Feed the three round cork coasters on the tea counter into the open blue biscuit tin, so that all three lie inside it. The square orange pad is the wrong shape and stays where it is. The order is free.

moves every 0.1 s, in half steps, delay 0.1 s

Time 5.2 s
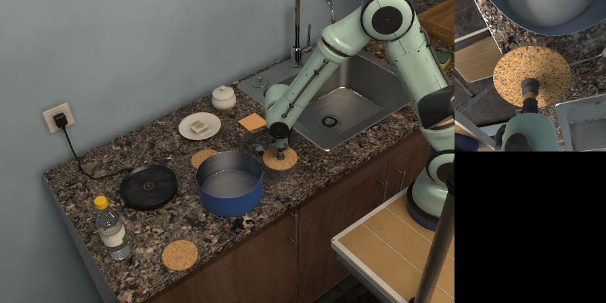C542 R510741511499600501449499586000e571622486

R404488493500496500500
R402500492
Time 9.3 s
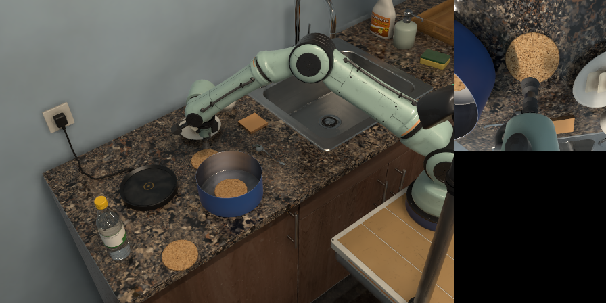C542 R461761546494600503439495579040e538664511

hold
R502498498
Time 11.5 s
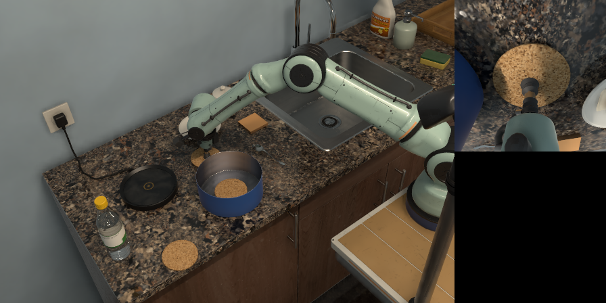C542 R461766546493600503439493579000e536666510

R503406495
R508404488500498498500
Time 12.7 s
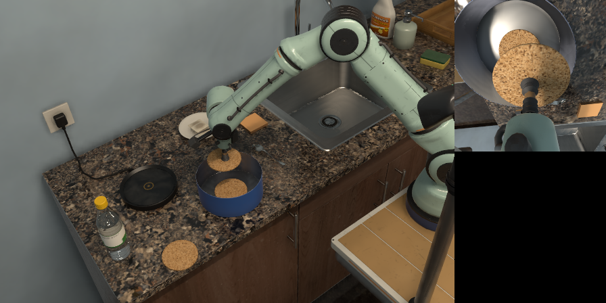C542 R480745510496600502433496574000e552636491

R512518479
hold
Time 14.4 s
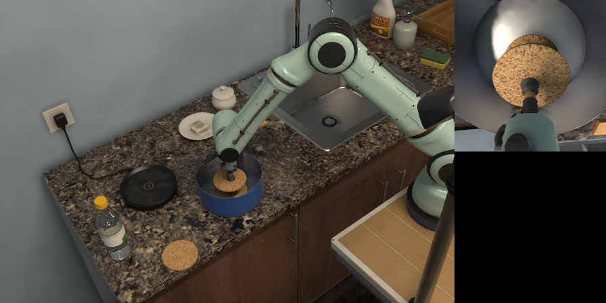C542 R481764509497600501433497574000e543645491

R502538498e483522506
R502524498
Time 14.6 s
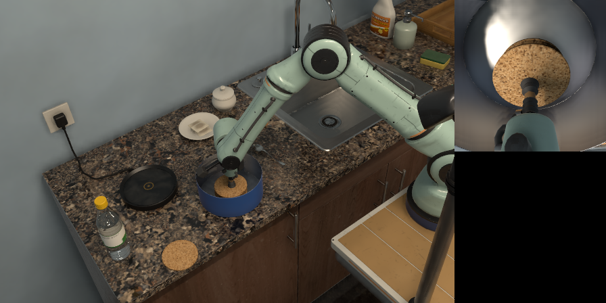C542 R481769509497600501433497574000e541648492

R502510500
R502502500
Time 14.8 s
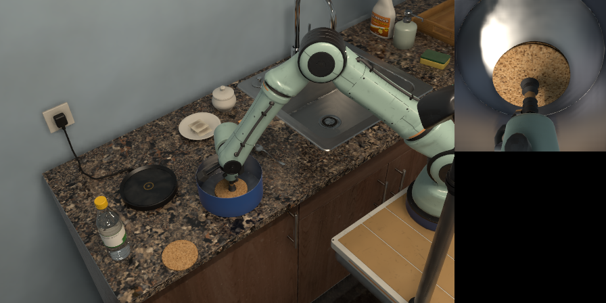C542 R481770509496600502433497574000e541648491

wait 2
R500500500500500500530
hold
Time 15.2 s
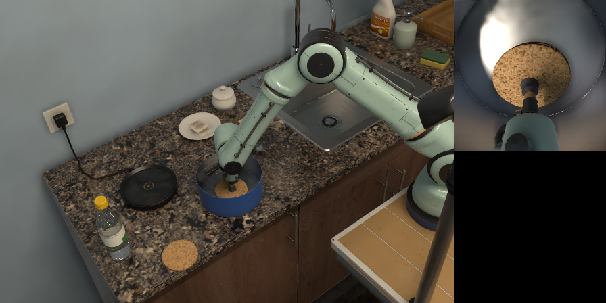C542 R481770509496600502433496574000e541648491

R502498500
R502494498
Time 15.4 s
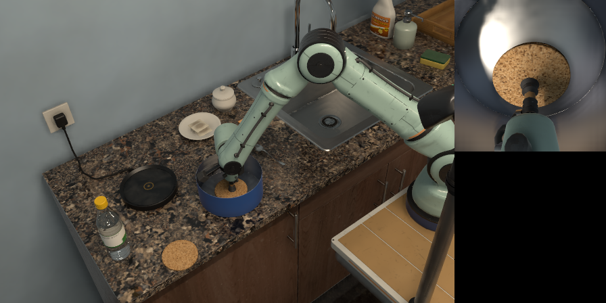C542 R481770509496600502433496574040e541648491

R502482498
R499466496500498500500
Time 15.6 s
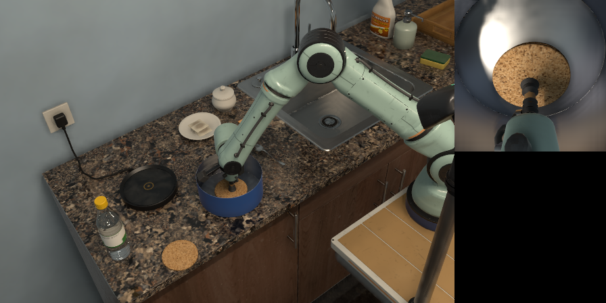C542 R480769509496600502433497574040e541648491

R495446489
R489430480500498502500
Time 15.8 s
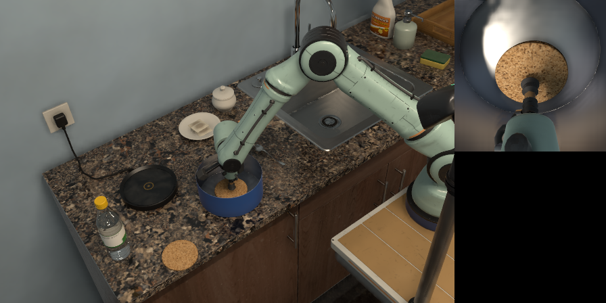C542 R480765508497600501433497574040e544645491

R477424462500498502500
R465430446498498500500
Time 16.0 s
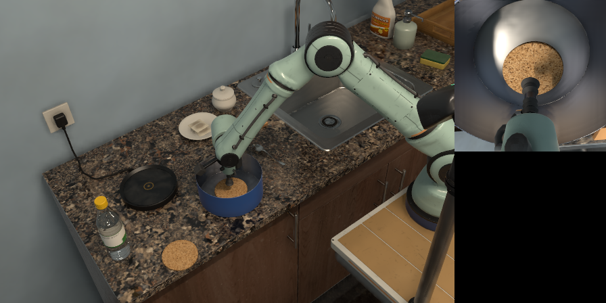C542 R478757506496600502432496573040e546641488

R458446432498496500500e503492477
R452462425500496502500e492502473
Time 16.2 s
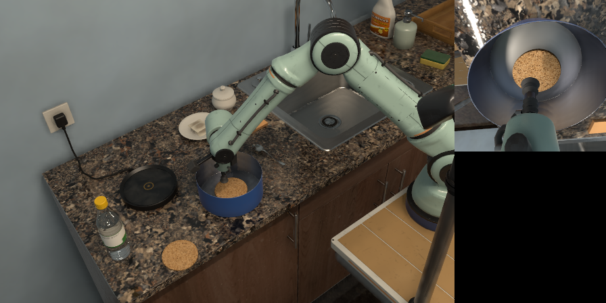C542 R474750499495600501431496573040e547640485

R447478420500498502500
R446490418498498502500
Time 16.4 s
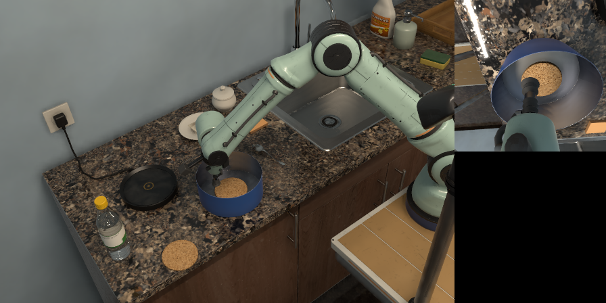C542 R468747491495600501430496572040e545641482

R448502418
R448512418500496500500
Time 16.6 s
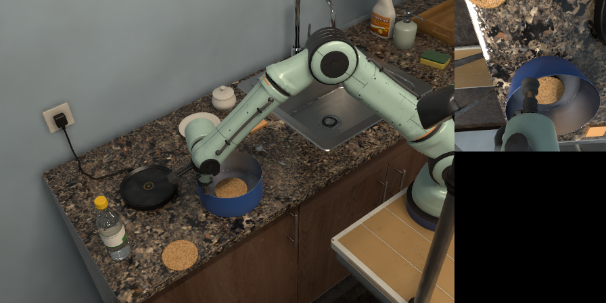C542 R462747482494600500430496571040e541644477

R449522419500496502500
R450530423
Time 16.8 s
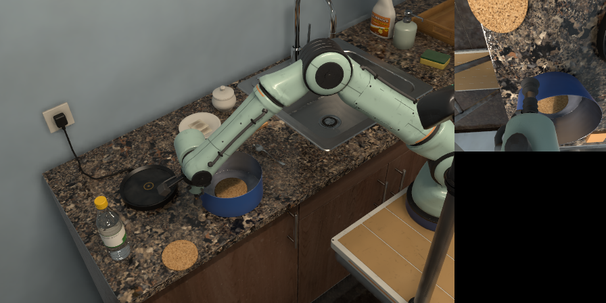C542 R455749473495600500429496570040e537649473

R455540428498498502500
R461548437498496502500e463558474
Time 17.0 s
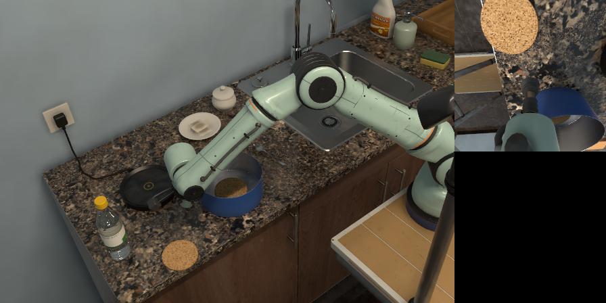C542 R448754463494600500428496570040e532656468

R474550457e471550482
R486544475e478538486
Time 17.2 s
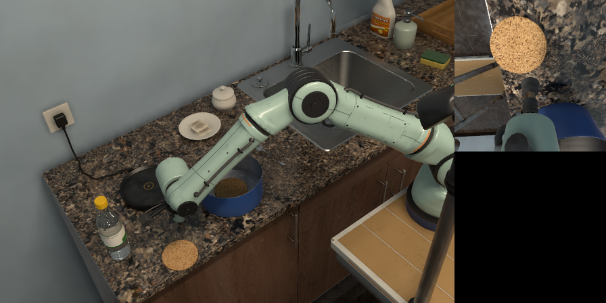C542 R445760457494600500427495569040e529662466

R495524489
hold
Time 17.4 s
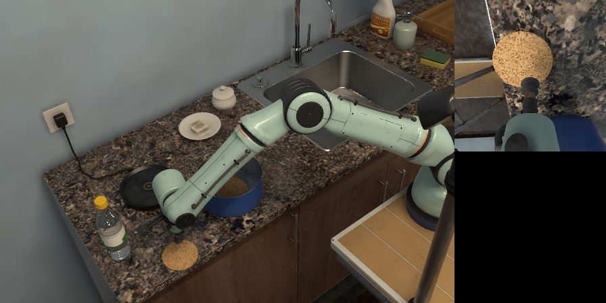C542 R444763456494600500427495569040e527664465

hold
hold
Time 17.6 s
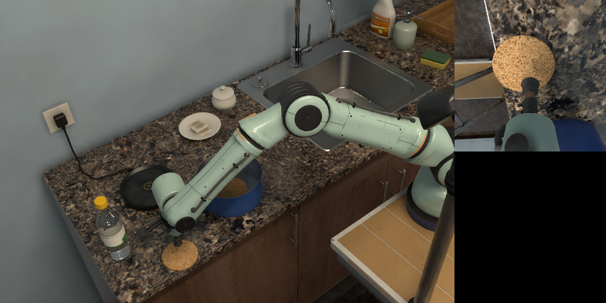C542 R444764456493600500427495569040e527664465

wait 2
R504496501
hold
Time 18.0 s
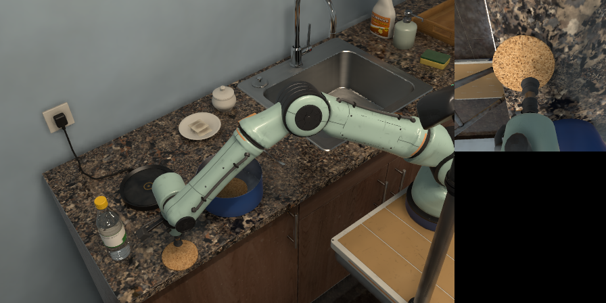C542 R444764456493600500427495569040e527664465

hold
hold
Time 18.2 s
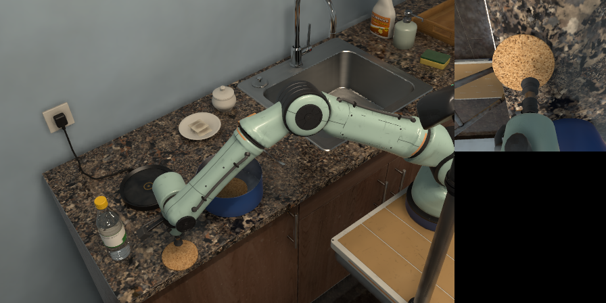C542 R444763456493600500427495569040e527664465

R503514495500500500460
R503530493
R502534491
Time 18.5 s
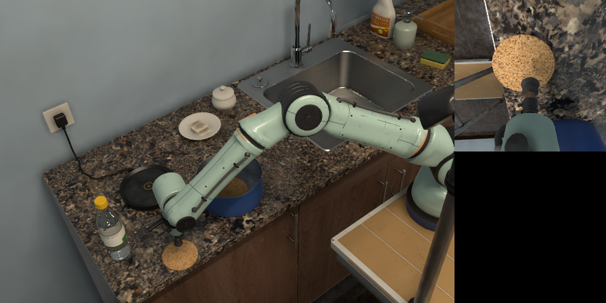C542 R444766456493600500427495569040e526666465

R505532493
R503526495
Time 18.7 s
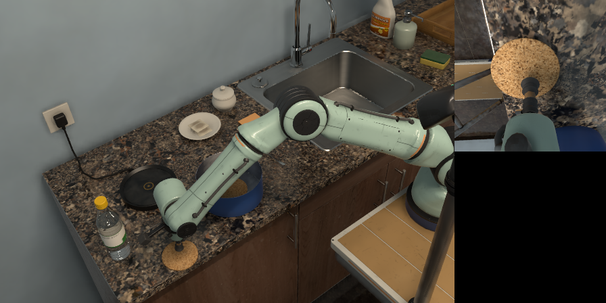C542 R444770455493600500427495569000e525668464

R502518498
hold
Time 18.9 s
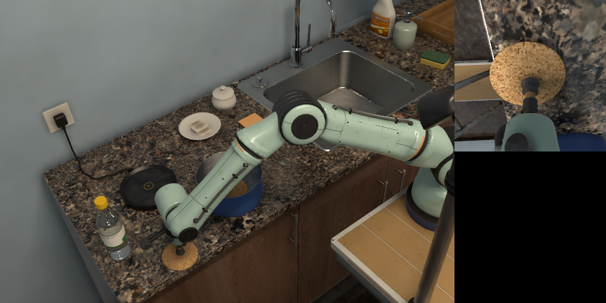C542 R444773454493600500427495569000e525670463

R504500499
R504484501
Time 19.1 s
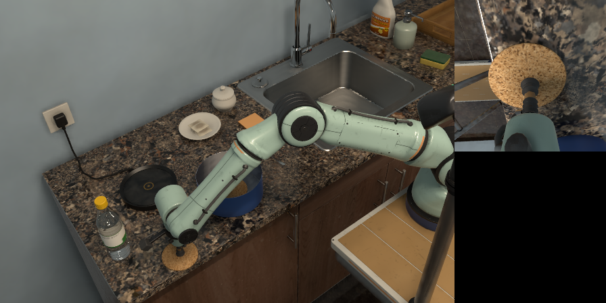C542 R444773454493600500427495569000e525670463

R505460505
R512432516
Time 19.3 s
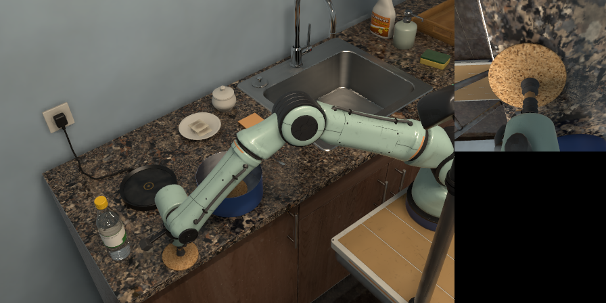C542 R444770455493600500427495569000e526667464

R521416530
R532416548500500498500e538434539
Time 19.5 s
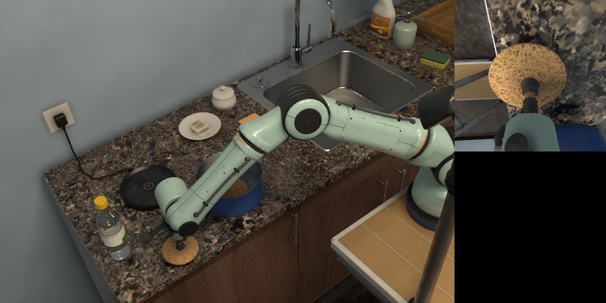C542 R446762457493600500428495569000e530660466

R541426562e541436546
R548440573e543440545
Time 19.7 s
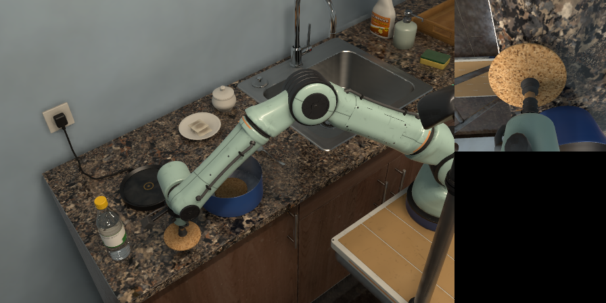C542 R450754463493600500428496569000e534652471

R553454578502500498500
R555466586
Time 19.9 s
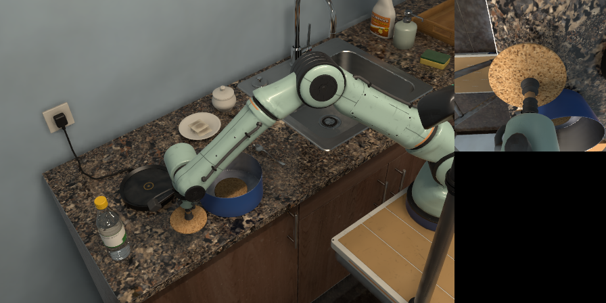C542 R455748471494600500427496569000e539646475

R557476587500500498500
R558484589500500498500
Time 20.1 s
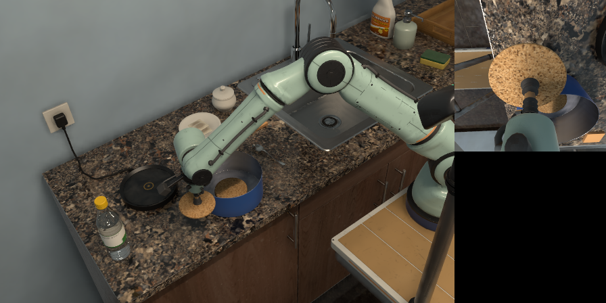C542 R462745481494600500427496569000e544642480

R558492589
R557500587502500498500e531478546
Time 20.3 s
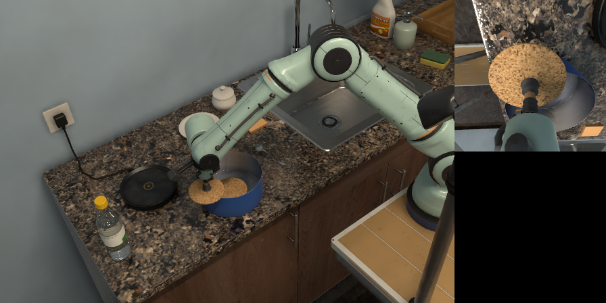C542 R468743491495600500427496569000e548638484

R556506584
R544514568
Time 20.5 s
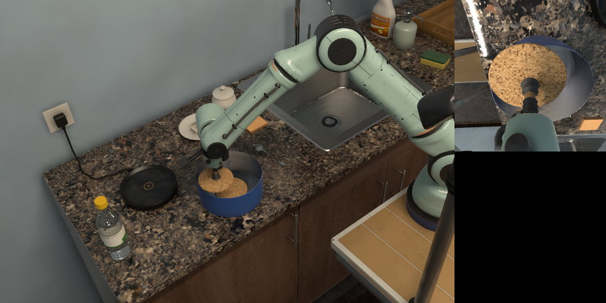C542 R474744501496600500427497569000e551637489

R532518548500500498500
R518510525
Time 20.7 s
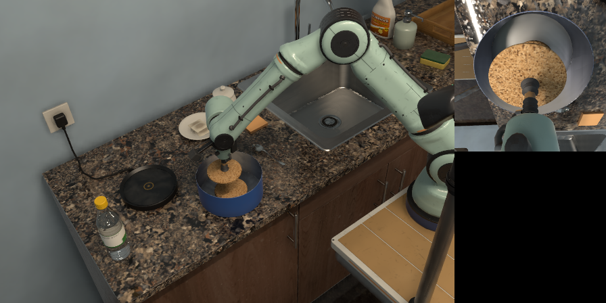C542 R480746509496600500427497569000e552637492

R506502507
hold
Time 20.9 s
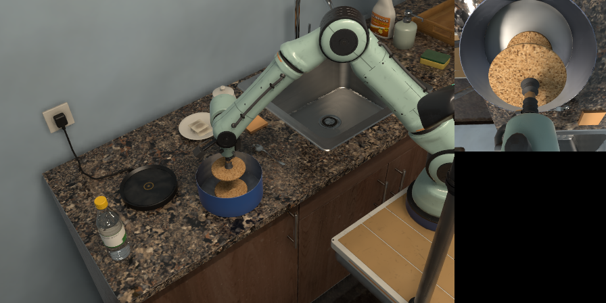C542 R480747510496600500427498569000e552637493

hold
R502498498
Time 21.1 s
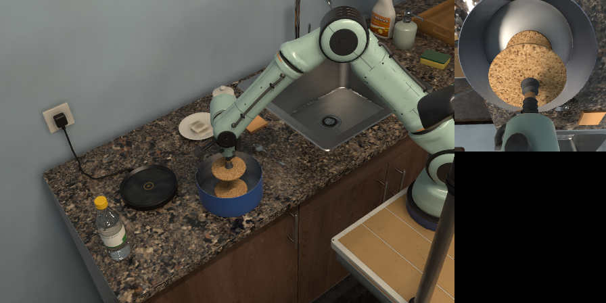C542 R480747510497600500427498569000e552637493

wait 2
R499500496
hold
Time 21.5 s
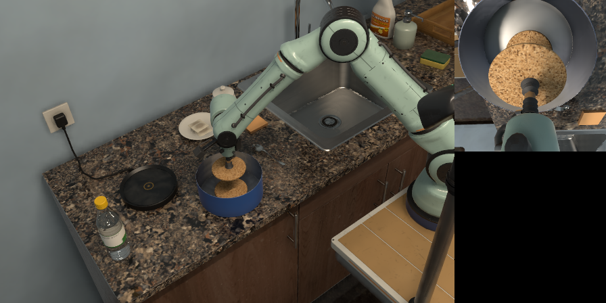C542 R480747510497600500427498569000e552637493

hold
hold
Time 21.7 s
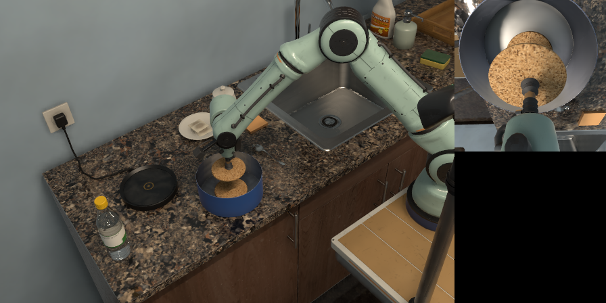C542 R480747509497600500427498569000e552637492

R502522500
R502546500
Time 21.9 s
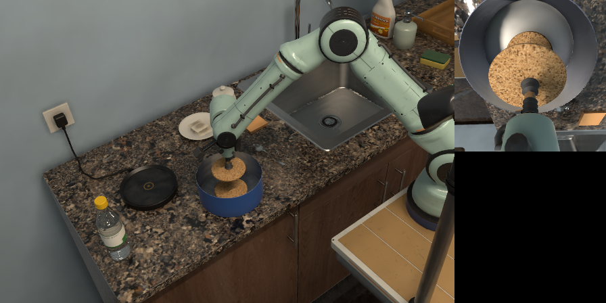C542 R480749509497600500427498569000e551638493

R502562498
R502566498500500502500
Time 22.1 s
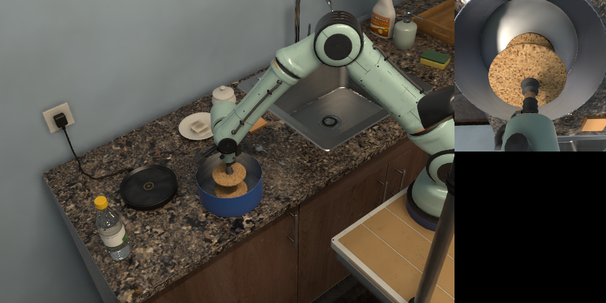C542 R480756509497600500427498569000e548641493

R502560500
R502550500
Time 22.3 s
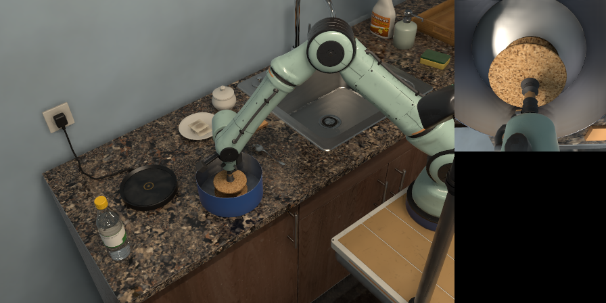C542 R480763509496600500427497569000e544645493

R502536500
R500522498
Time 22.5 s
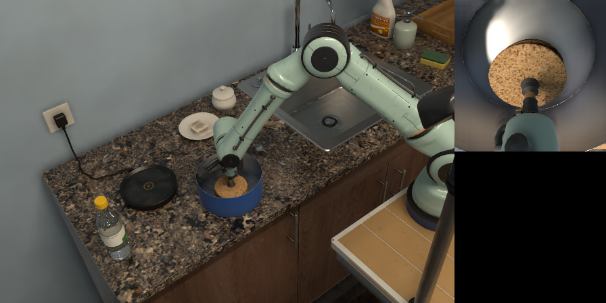C542 R480768509496600500427497569000e542647493

R500510500
hold
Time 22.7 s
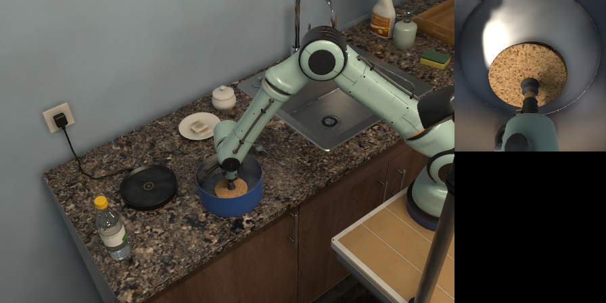C542 R480769509496600500427497569000e542648493

hold
R502498500500500500530
hold
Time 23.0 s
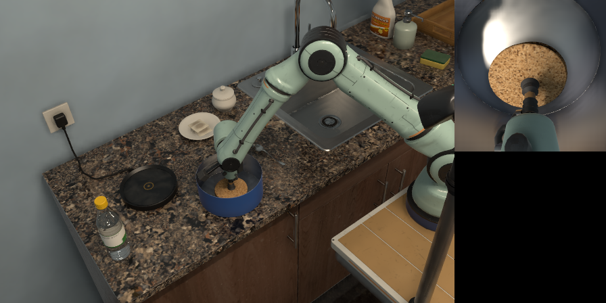C542 R480769509496600500427497569000e542648493

R502496500
R500492500
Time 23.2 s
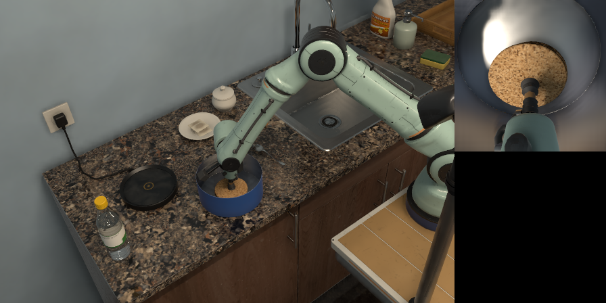C542 R480769509496600500427498569040e542648493

R500482498
R502468498500500502500e517482504
